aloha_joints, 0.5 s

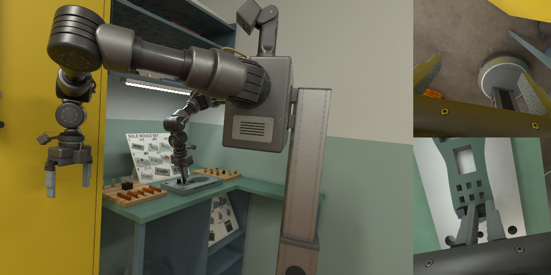R joints 91 24 -127 103 -74 -5 95, 451 -304 82, -10 -33 -94, -96 28 0, 12. L joints 101 45 -118 99 -69 4 143, 519 362 170, 0 0 -100, 0 -100 0, 110. Torso joints 874. Base. Camera -79 934 409, 32 -94 -9, -94 -33 8
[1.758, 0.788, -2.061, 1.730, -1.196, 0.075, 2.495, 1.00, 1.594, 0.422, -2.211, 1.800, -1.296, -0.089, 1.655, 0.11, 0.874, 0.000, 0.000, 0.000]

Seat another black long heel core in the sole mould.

[1.758, 0.788, -2.061, 1.731, -1.197, 0.074, 2.496, 1.00, 1.576, 0.414, -2.214, 1.779, -1.288, -0.098, 1.647, 0.00, 0.874, 0.000, 0.000, 0.000]
